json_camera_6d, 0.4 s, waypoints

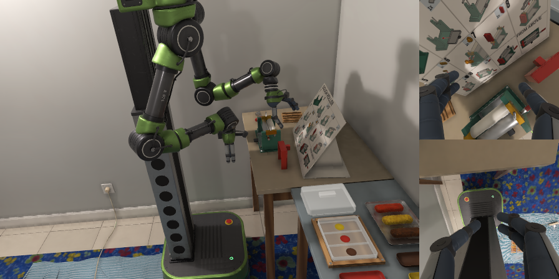R 95 80 1413, 11 88 47, -1 47 -88, 28, tips 0 -24 146, 12 22 147, -12 22 147. L 364 -108 1446, 61 71 34, -63 70 -34, 104, tips 0 61 145, 12 -60 147, -12 -60 147. Base. Camera 1659, -12 -86 -50
{"right": {"position": [0.095, 0.080, 1.413], "rotation": [0.994, -0.094, -0.062, -0.011, 0.472, -0.882], "gripper": 0.028, "thumb": [0.000, -0.024, 0.146], "index": [0.012, 0.022, 0.147], "middle": [-0.012, 0.022, 0.147]}, "left": {"position": [0.364, -0.108, 1.446], "rotation": [0.480, 0.002, -0.878, -0.627, 0.701, -0.341], "gripper": 0.104, "thumb": [0.000, 0.061, 0.145], "index": [0.012, -0.060, 0.147], "middle": [-0.012, -0.060, 0.147]}, "base": [0.000, 0.000, 0.000]}

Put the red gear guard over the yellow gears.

{"right": {"position": [0.095, 0.080, 1.413], "rotation": [0.994, -0.093, -0.062, -0.011, 0.472, -0.882], "gripper": 0.029, "thumb": [0.000, -0.023, 0.146], "index": [0.012, 0.022, 0.147], "middle": [-0.012, 0.022, 0.147]}, "left": {"position": [0.356, -0.060, 1.408], "rotation": [0.902, 0.152, -0.405, -0.415, 0.567, -0.711], "gripper": 0.105, "thumb": [0.000, 0.062, 0.146], "index": [0.012, -0.060, 0.147], "middle": [-0.012, -0.060, 0.147]}, "base": [0.000, 0.000, 0.000]}
